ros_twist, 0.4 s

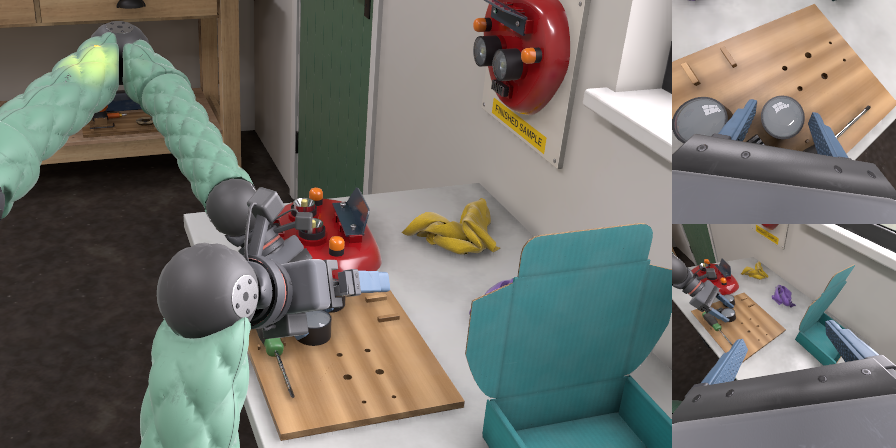R 653 8 1091, 44 79 -43, 87 -26 42, 110. L 590 344 825, 63 -25 -74, -36 -93 0, 73. Camera 741 -808 1608, -9 88 -47, 99 12 4

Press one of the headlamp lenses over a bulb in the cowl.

right_twist: {linear: {x: 0.000, y: 0.000, z: 0.000}, angular: {x: 0.00, y: 0.00, z: 0.00}}
right_gripper: {position: 0.110}
left_twist: {linear: {x: 0.001, y: -0.001, z: -0.015}, angular: {x: 0.01, y: 0.00, z: 0.00}}
left_gripper: {position: 0.073}
